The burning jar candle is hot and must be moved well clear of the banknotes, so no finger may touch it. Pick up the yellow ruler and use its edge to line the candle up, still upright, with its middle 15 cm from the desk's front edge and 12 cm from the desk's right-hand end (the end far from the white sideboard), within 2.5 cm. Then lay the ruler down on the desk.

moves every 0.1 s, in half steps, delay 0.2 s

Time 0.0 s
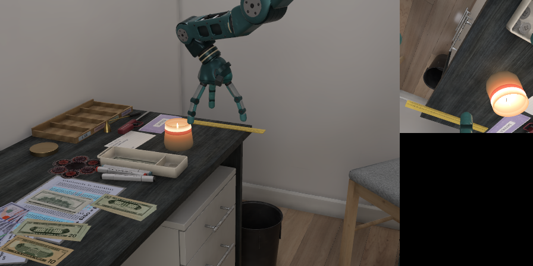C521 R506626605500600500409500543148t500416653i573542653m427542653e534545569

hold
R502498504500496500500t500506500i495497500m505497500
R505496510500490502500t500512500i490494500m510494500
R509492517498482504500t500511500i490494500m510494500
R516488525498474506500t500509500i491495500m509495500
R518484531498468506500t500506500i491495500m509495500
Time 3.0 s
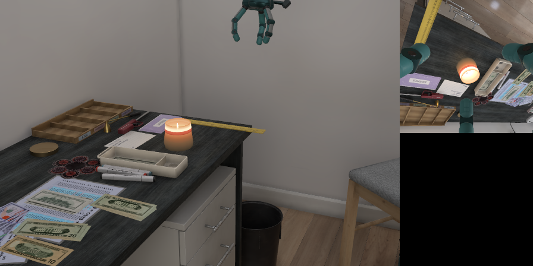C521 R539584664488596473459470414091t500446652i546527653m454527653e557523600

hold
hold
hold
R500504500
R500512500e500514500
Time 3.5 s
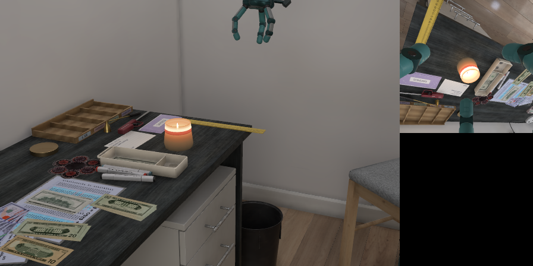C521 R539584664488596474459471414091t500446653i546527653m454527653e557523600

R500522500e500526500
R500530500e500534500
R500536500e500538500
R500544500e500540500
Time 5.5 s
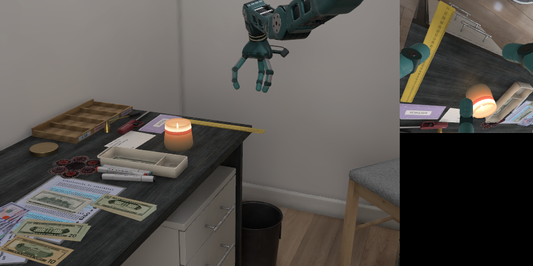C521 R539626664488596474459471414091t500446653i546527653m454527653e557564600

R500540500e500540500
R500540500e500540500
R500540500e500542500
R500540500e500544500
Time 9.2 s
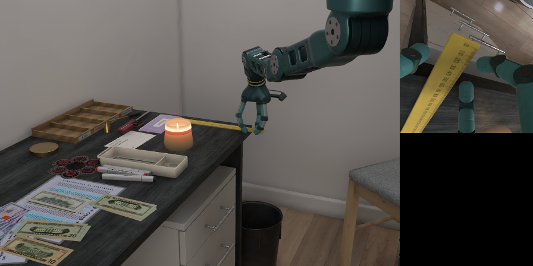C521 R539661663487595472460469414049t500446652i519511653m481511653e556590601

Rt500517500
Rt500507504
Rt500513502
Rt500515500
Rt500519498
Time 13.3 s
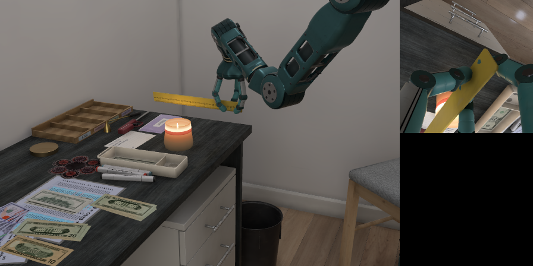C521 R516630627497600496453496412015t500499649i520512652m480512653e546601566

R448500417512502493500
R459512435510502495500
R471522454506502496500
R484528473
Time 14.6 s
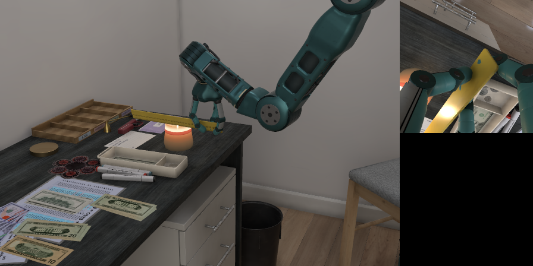C521 R503639606504600508451509413015t500499649i520512652m480512653e543606550

R500562502
R507542512500500502500
R512524521
R514508529
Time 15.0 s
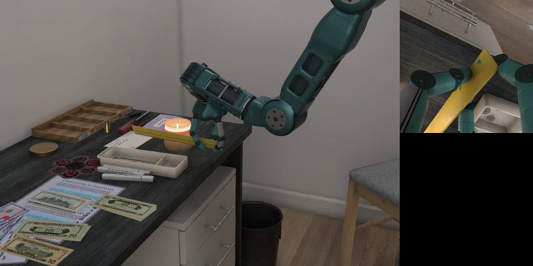C521 R503653606503600508451509414015t500499649i520512652m480512653e546608549

R518500533
R525498546
R532500560t500517488m505497498
R537500566i494497497
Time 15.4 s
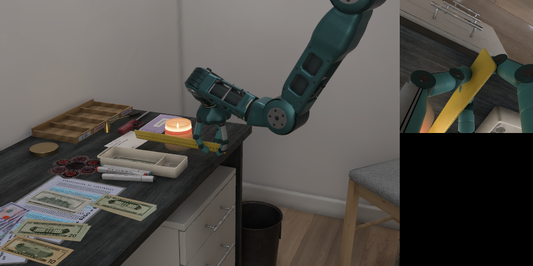C521 R507655613503600508451508413015t500499649i520511652m479512653e547608552

R537500568
R537498568502504500500
R537498566
R532500562
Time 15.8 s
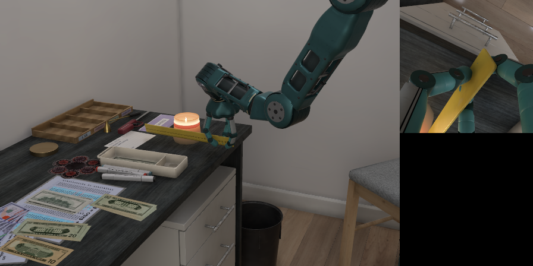C521 R515655627503600508451508413016t500499649i520511652m479512653e548605559

R530500556
R523498542
R516498527
R507500512
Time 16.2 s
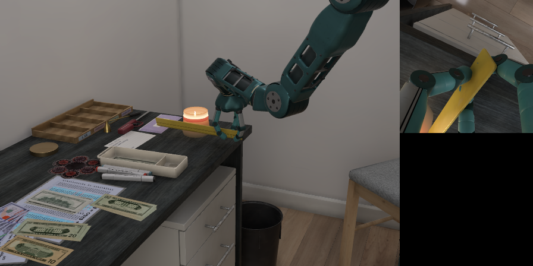C521 R522655640503600508450508414016t500499649i520511652m479512653e549602567

hold
R500500500
hold
R500500498
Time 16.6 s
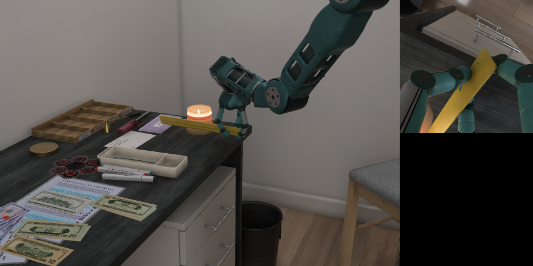C521 R523655642503600509450509414016t500499649i520511652m479512653e549601568

R495500490
R491500485496500502500
R493500486488500507500
R499500492479498512500
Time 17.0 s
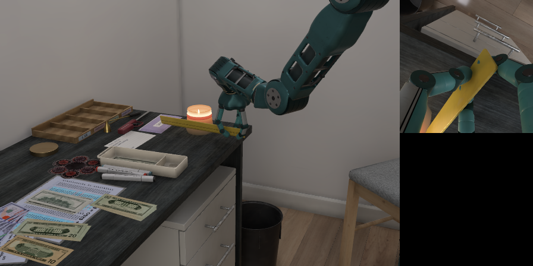C521 R522655641502600508450508414016t500499649i520512652m479512653e549602567

R504500496471498514500
R504498500469498516500
R504498498467496518500
R504502494467496518500
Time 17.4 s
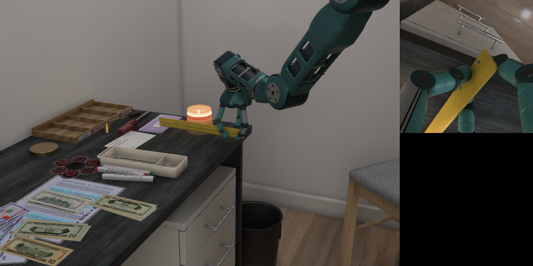C521 R522655639492599488452486414016t500499649i520512652m479512653e550598573

R507506485467496516500
R512512473469498514500
R513516463477498514500
R513520461483498509500
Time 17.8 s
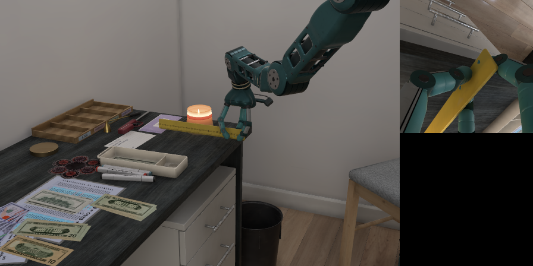C521 R523656635481591464457459419016t500499649i520512652m479512653e553593581

R510524471490498505500
R505524488496500502500
R502516496
hold
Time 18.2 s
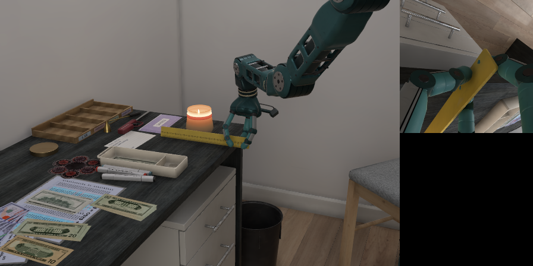C521 R525661628477587456460450423016t500499649i520512652m479512653e556595579

hold
Rt500497501
Rt500492499
Rt500491500
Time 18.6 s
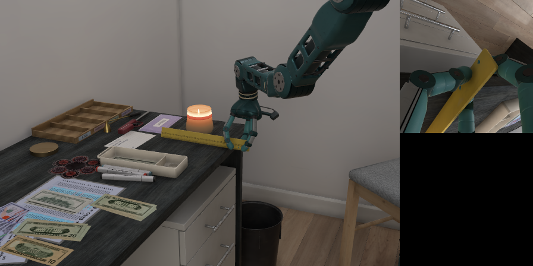C521 R525662628477587456460450423016t500498649i520512652m479512653e556595579

Rt500492499i497498499m502498499
Rt500492498i502500500m499499500
Rt500491498i499499499m501499499
Rt500486502
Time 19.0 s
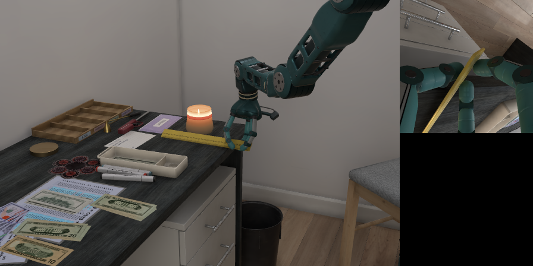C521 R525662628477587456460450423018t500486649i516509650m483510651e556595579

Rt500480505
Rt500478505
Rt500479502
Rt500483500
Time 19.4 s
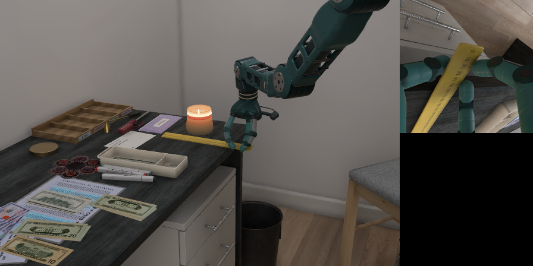C521 R525662628477587456460450423033t500461653i515508649m483510651e556595579

Rt500489500
R500498502t500510500i518510504m484509502
R502490506t500508500i523513504m479512502
R505478510t500501499i524514502m477513501
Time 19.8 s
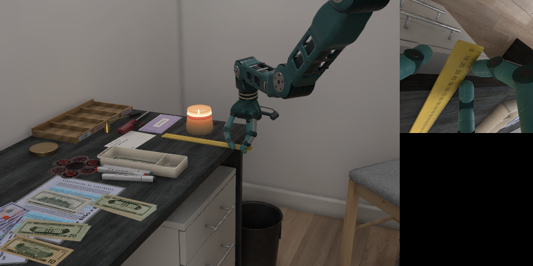C521 R525662629477587456460450423044t500451653i518510650m481511651e556595579

R511462515t500489499i520511500m481511500
R517448519t500484500i517510500m483510500
R525436514t500483500i517510500m484509500
R534428504t500482500i516509500m484509500
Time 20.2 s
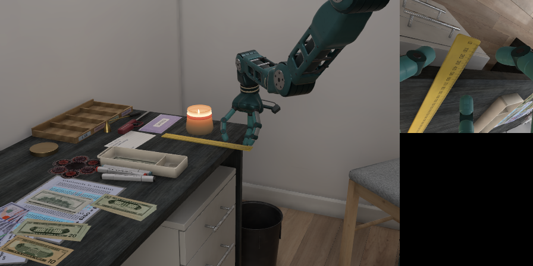C521 R528652632477587456460451423094t500444652i548527653m452528653e557594581

R538428495t500485500i516509500m484509500
R536432493t500483500i516509499m484509499
R526450494i513507499m487507499
R516470497t500492500
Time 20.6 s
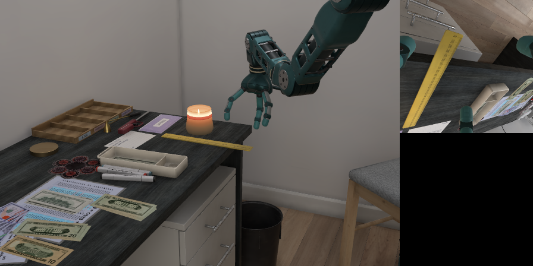C521 R535638632477587457460451423134t500425653i565538653m435538653e560595582

R506486500t500494500m497502500
Rt500497500
hold
Rt500501500
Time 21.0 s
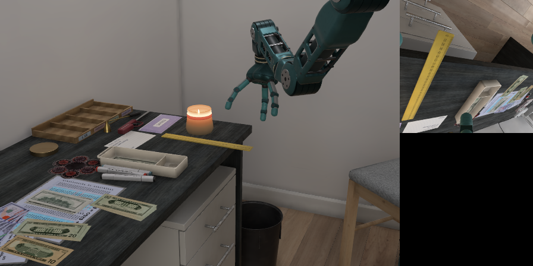C521 R537634631477587456460451423148t500415653i573542652m427542652e561595582

R500500500
hold
hold
hold
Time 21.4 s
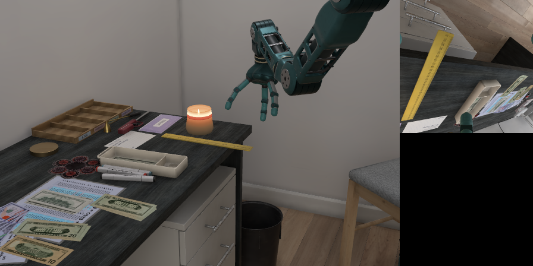C521 R537634631477587456460450423148t500416653i573542652m427542652e561594582

hold
hold
hold
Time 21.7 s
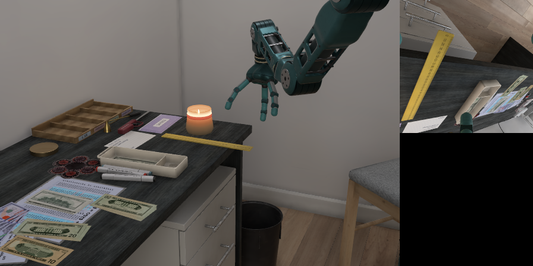C521 R537634631477587456460450423148t500416653i573542652m427542652e561594582

hold
hold
hold
hold
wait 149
done
